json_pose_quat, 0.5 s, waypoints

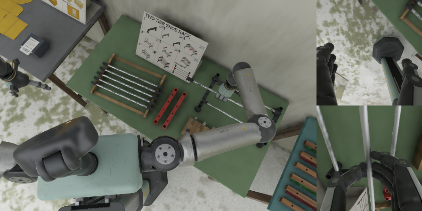R 394 -603 136, 0 0 -100, -82 57 0, 7, tips 0 -13 144, 23 11 146, 0 11 146, -23 11 146. L 429 361 351, -1 0 -100, 0 -100 0, 126, tips 0 76 145, 23 -74 147, 0 -74 147, -23 -74 147. Base. Camera 25 -219 1260, 29 -1 -96, -8 -100 -1
{"right": {"position": [0.394, -0.603, 0.136], "rotation": [0.001, 0.464, -0.886, -0.001], "gripper": 0.007, "thumb": [0.000, -0.013, 0.144], "index": [0.023, 0.011, 0.146], "middle": [0.000, 0.011, 0.146], "ring": [-0.023, 0.011, 0.146]}, "left": {"position": [0.429, 0.361, 0.351], "rotation": [0.002, -1.000, 0.000, 0.003], "gripper": 0.126, "thumb": [0.000, 0.076, 0.145], "index": [0.023, -0.074, 0.147], "middle": [0.000, -0.074, 0.147], "ring": [-0.023, -0.074, 0.147]}, "base": [0.000, 0.000, 0.000]}

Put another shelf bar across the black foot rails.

{"right": {"position": [0.356, -0.719, 0.128], "rotation": [0.002, 0.454, -0.891, 0.003], "gripper": 0.000, "thumb": [0.000, 0.002, 0.137], "index": [0.023, 0.003, 0.143], "middle": [0.000, 0.004, 0.143], "ring": [-0.023, 0.002, 0.143]}, "left": {"position": [0.429, 0.360, 0.351]}}
